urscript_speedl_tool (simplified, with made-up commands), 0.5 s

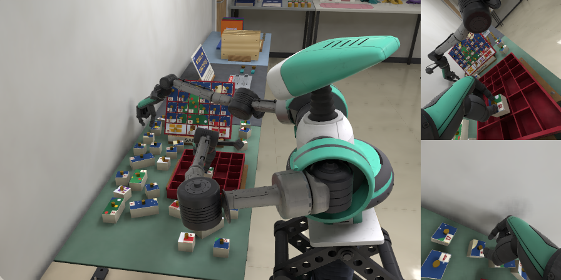R -271 738 1566, 0 100 -1, -95 0 32, 10, tips 15 29 124, 15 64 125, 6 44 74, -10 40 66, -22 39 59. L -12 727 1197, -10 98 14, -5 14 -99, 0, tips 15 -37 124, 16 -60 126, 6 -44 68, -10 -41 60, -22 -40 54. Base. Camera 826, 0 46 89, 100 0 0

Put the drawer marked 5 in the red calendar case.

right: speedl(in_tool([0.000, -0.003, 0.019, 0.00, 0.00, 0.00]), a=5)
right: rq_move(228)
right: set_thumb([0.000, 0.000, 0.000])
right: set_index([0.000, 0.000, 0.000])
right: set_middle([0.000, 0.000, 0.000])
right: set_ring([0.000, 0.000, 0.000])
right: set_little([0.000, 0.000, 0.000])
left: speedl(in_tool([0.001, 0.006, 0.019, 0.05, -0.02, -0.10]), a=5)
left: rq_move(255)
left: set_thumb([0.000, 0.000, 0.000])
left: set_index([0.000, 0.000, 0.000])
left: set_middle([0.000, 0.000, 0.000])
left: set_ring([0.000, 0.000, 0.000])
left: set_little([0.000, 0.000, 0.000])
set_base([0.000, 0.000, 0.000])
